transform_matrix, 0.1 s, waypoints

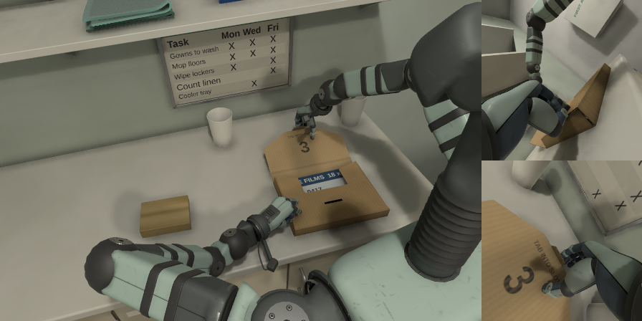R 649 -192 54, -7 -1 -100, 100 6 -7, 53, tips 13 6 105, 17 72 106, 3 72 105, -10 73 102. L 389 -7 35, 21 -73 -65, -17 63 -76, 0, tips 17 -37 68, 14 -43 105, 5 -36 62, -8 -33 55. Base. Camera -82 313 737, 69 -26 -67, -41 -91 -7
right matrix: -0.064 0.996 -0.066 0.649 0.998 0.063 -0.012 -0.192 -0.007 -0.066 -0.998 0.054; gripper: 0.053; thumb: 0.013 0.006 0.105; index: 0.017 0.072 0.106; middle: 0.003 0.072 0.105; ring: -0.010 0.073 0.102
left matrix: -0.963 -0.170 0.209 0.389 -0.269 0.631 -0.728 -0.007 -0.008 -0.757 -0.653 0.035; gripper: 0.000; thumb: 0.017 -0.037 0.068; index: 0.014 -0.043 0.105; middle: 0.005 -0.036 0.062; ring: -0.008 -0.033 0.055
base: 0.000 0.000 0.000

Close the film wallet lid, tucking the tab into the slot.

right matrix: -0.060 0.998 -0.037 0.614 0.998 0.060 -0.007 -0.186 -0.005 -0.037 -0.999 0.096; ring: -0.010 0.072 0.102
left matrix: -0.963 -0.172 0.206 0.388 -0.269 0.636 -0.723 -0.007 -0.007 -0.752 -0.659 0.032; thumb: 0.018 -0.037 0.067; index: 0.013 -0.043 0.104
